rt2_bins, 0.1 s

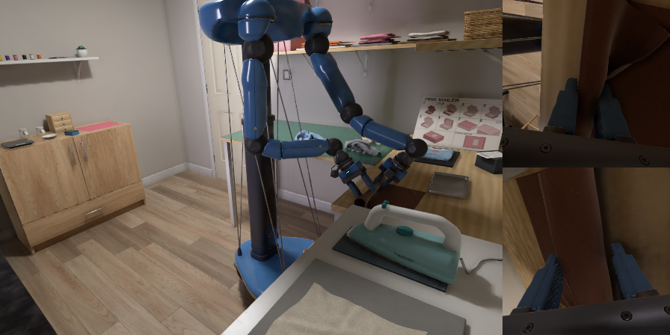R 454 -33 835, 67 1 -75, -75 0 -67, 56. L 459 78 826, -57 0 -82, 82 1 -57, 23. Base. Camera 831 -1128 1380, -63 69 -36, 76 65 -6

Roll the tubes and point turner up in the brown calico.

0 128 128 128 128 128 128 113 128 128 128 128 128 128 205 128 128 128
